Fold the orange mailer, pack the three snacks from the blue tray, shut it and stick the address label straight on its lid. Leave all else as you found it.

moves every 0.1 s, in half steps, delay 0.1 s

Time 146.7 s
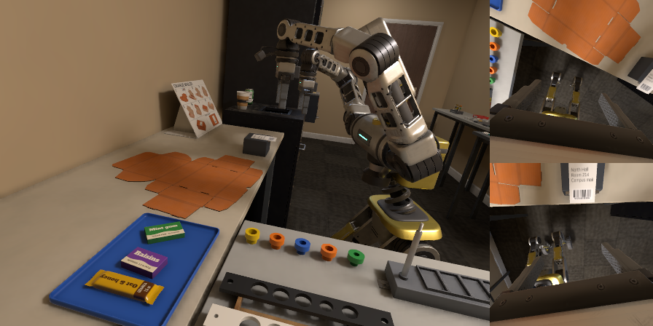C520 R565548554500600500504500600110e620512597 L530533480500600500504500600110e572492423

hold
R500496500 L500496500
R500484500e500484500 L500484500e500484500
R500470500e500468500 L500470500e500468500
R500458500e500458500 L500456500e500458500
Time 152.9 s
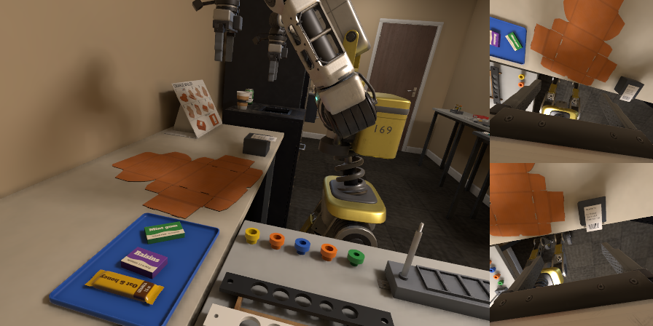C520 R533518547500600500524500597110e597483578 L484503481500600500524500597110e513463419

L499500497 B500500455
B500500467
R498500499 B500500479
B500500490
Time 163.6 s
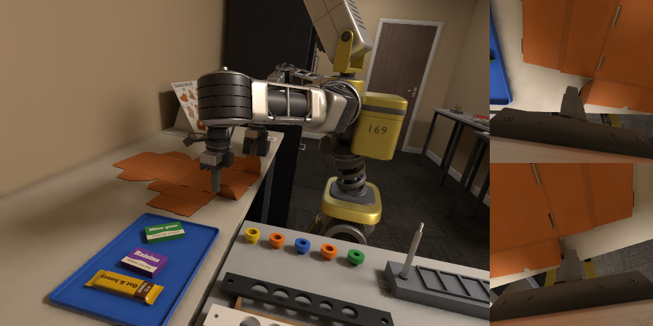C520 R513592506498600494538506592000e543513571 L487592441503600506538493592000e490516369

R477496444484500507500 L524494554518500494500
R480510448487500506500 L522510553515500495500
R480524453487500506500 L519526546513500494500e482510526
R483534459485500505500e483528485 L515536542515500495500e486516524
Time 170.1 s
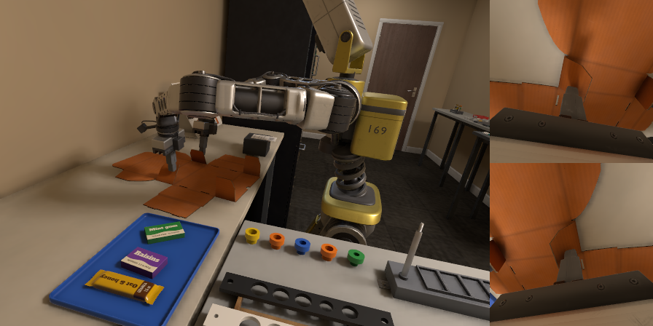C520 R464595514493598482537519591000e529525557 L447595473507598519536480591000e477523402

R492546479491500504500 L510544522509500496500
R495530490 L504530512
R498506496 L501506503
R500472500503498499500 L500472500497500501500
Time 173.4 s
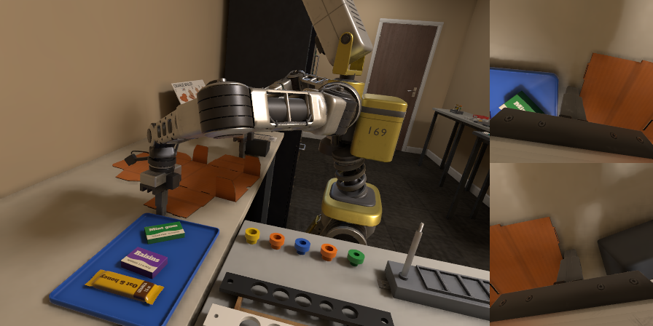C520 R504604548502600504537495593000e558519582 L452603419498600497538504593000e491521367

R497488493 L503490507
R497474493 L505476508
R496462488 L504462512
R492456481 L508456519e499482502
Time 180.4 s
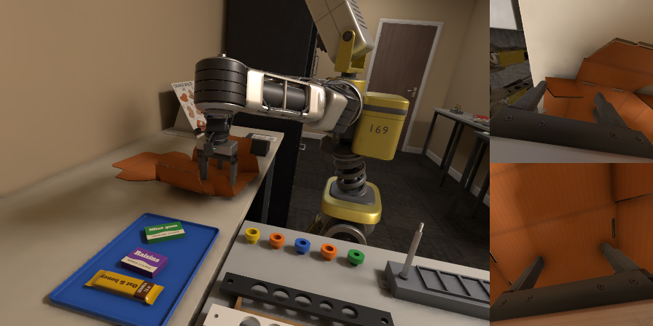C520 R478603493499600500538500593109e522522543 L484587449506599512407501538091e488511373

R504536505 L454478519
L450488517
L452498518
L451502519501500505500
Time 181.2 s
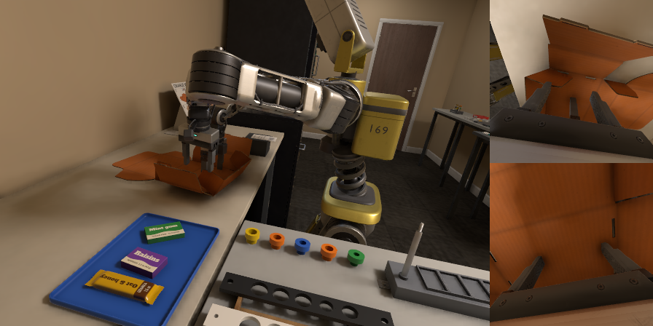C520 R478603493499600501538500593109e522523543 L468582456496598517408490538074e485509379

L464526513508500521500
L470532510508500519500
L484530504504500512500
L496518500
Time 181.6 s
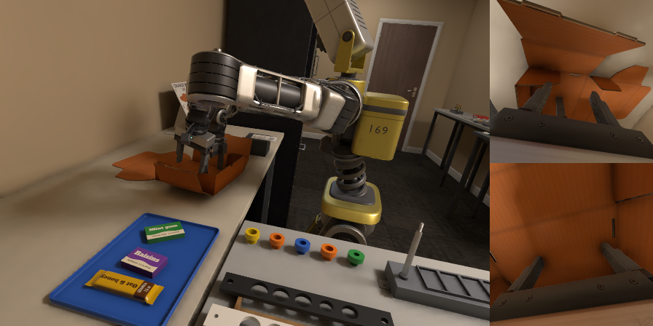C520 R478603493499600500538500593109e522522543 L462584459483596522410476536072e485510379

L504488493496500495500
L503458495494500487509
L470450507492500481500
L434464521490500478513
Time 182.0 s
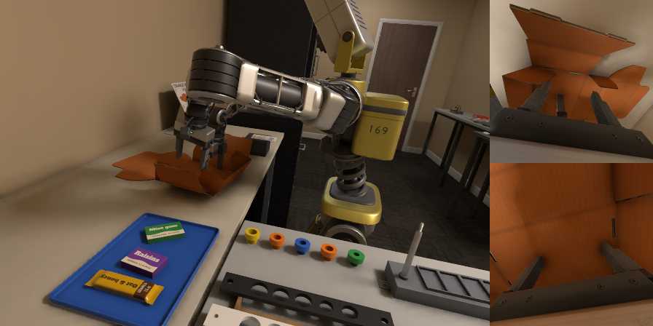C520 R478603493499600501538500593109e522523543 L461577459491598519408484537081e485508381

L411494531491500476500
L405520534494500480500
L423544526496500488500
L447554517
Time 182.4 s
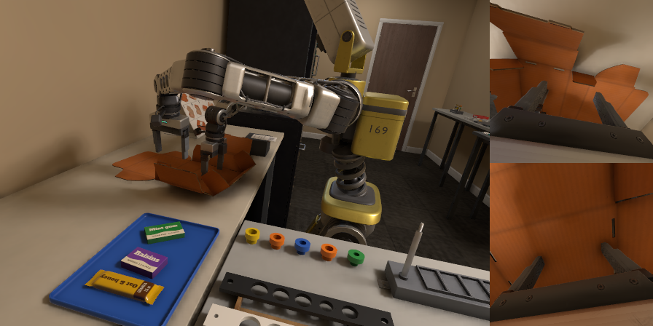C520 R478603493499600500538500593109e522522543 L444579465505599513407500538088e478512398

L473540507500500500500e492512528
L487516502500500500500e498498511
hold
hold
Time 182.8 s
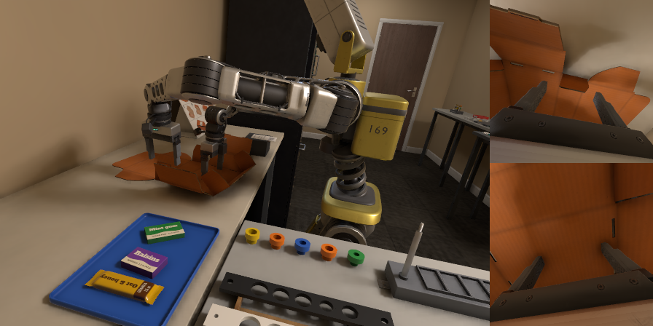C520 R478603493499600500538500593109e522522543 L441583466505599513407500538088e478513401

hold
hold
L497506501
hold
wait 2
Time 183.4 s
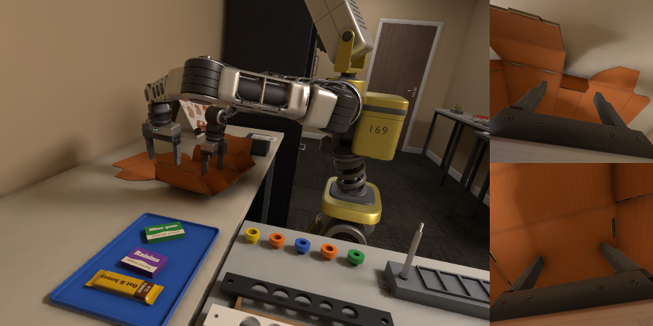C520 R478603493499600500538500593109e522522543 L441584466505599513407500538088e478513401

L495526501
L495548504500502500500
L495556504
L496546502
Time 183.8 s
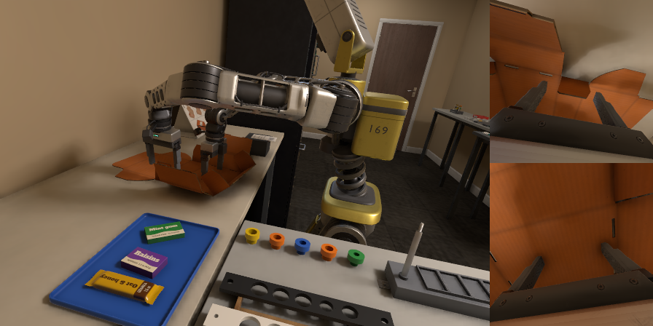C520 R478603493499600500538500593109e522522543 L441591467505599513408500538088e477517403

L504528498
L512510496
L514494492
L517486491
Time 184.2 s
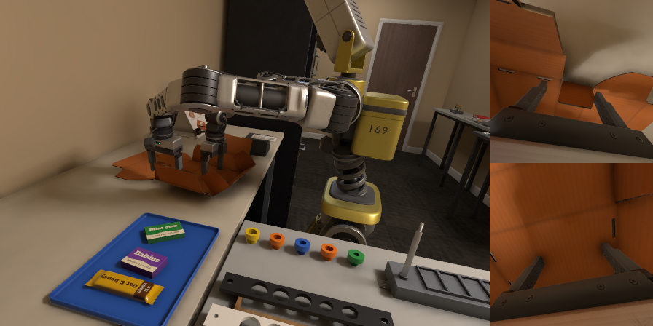C520 R478603493499600500538500593109e522522543 L443593466504599513408499538089e477517401

L522480490
L529474487499502497505
L538474483
L546476481497500493510
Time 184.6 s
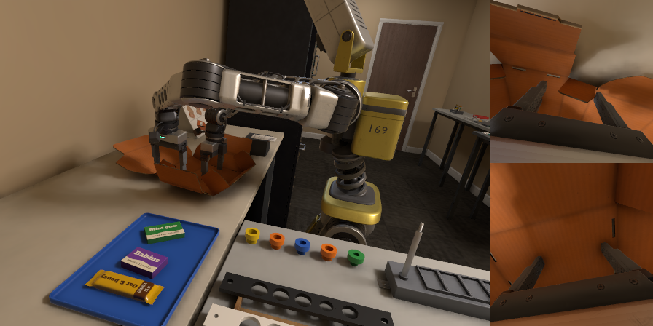C520 R478603493499600500538500593109e522522543 L447587464503599514408497539090e479513395

L553480478495500490500
L557484476491500483520
L556488477490502478500
L556492477490500473500
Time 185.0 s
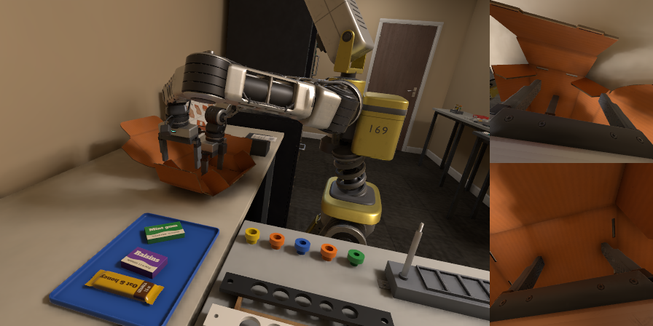C520 R478603493499600500538500593109e522522543 L458581460510599511408505539110e481510390

L550500479490500473500
L544504482489500472500
L537508485488500474500e496504511
L532514486490500478500e497502510
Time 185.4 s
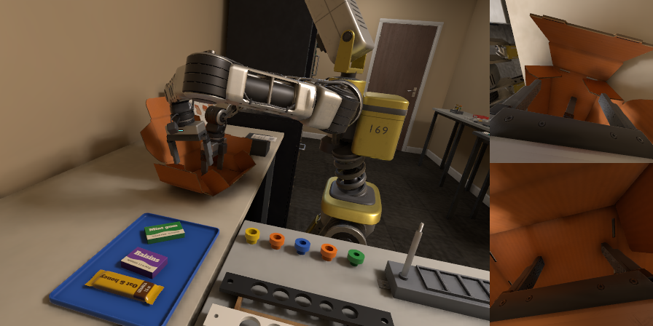C520 R478603493499600500538500593109e522522543 L468580456526596505410522538110e481511390

L522528487499500502500
L512536491509500524500
L499532497509500520500
L486522503501500503479
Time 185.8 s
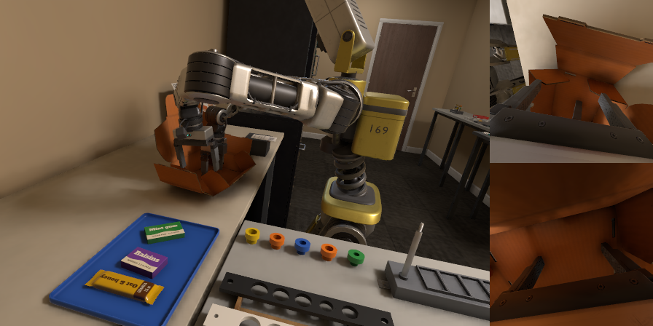C520 R478603493499600501538500593109e522523543 L471583455516598509409512539110e483510384

L480524506
L481528505498500496469
L482530506502500501500
L485528505503500507482
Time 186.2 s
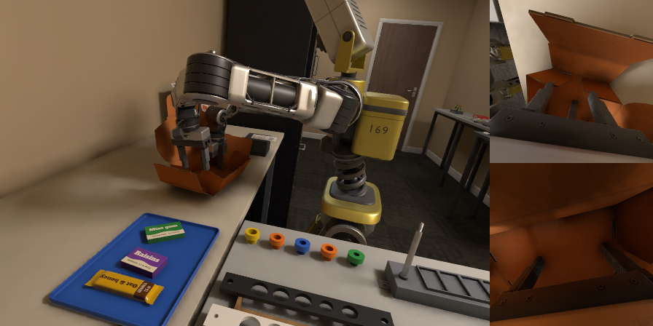C520 R478603493499600501538500593109e522523543 L467584457517598508409513538066e481511387

L485532505505500515500
L488528504506500520483
L492526502505500515500
hold
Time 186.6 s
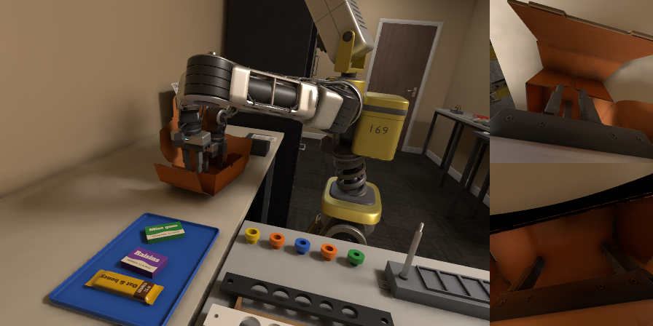C520 R478603493499600501538500593109e522523543 L466587458505599513408500538030e482511385

L498516499
hold
hold
R517500515505500496460
R528464526502500497460e515462533
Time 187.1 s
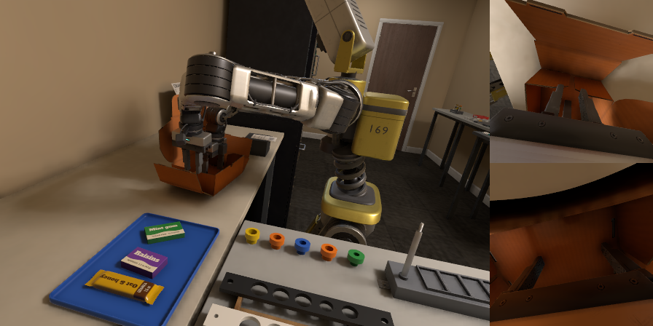C520 R478603493499600501538500593109e522522544 L465587458505599513408499538030e482511385

R535420540501500503460
R535390547502502508460
R538386558504502509460
R537390567504500509500
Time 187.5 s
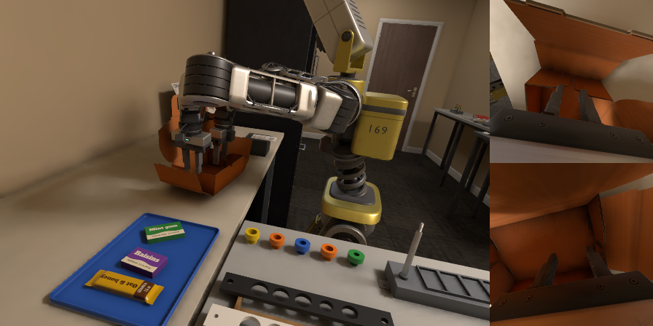C520 R486586501496600502539500592029e531508557 L465587458505599513408499539030e482511385

R536410584505500510500
R535432601505500510508e587460573
R535460617505500510500e597478575
R534482626505500510521
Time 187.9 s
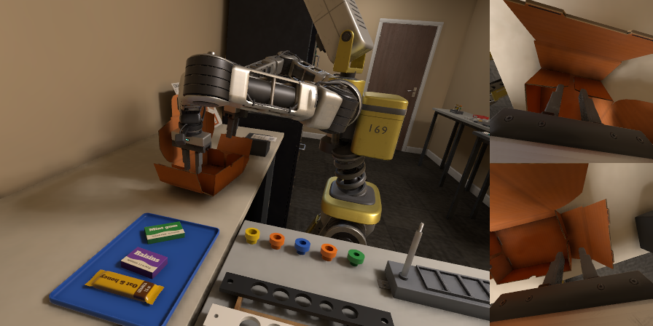C520 R494568520488599505539500592029e549499572 L465587458505599513408499539030e482511384

R526510623505500510500
R517536611505500508500
R502564574
R487576529502500501500
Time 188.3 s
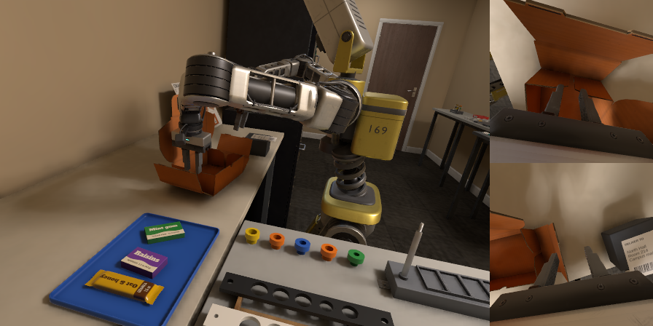C520 R499572544481598508539500592050e566506583 L465587458505599513408499539030e482511384

R470550473504500505500e453508481
R458512426504500512500
R456494410501498517500
R460496420497496521500
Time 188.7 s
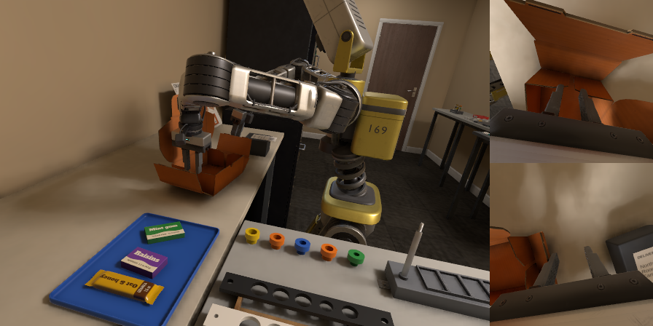C520 R493580536475596510539500592049e555506578 L465587458505599513408499539030e482511385

R460504427490492524500
R460510434483490527500
R463520441481488528500
R466532447483490527500
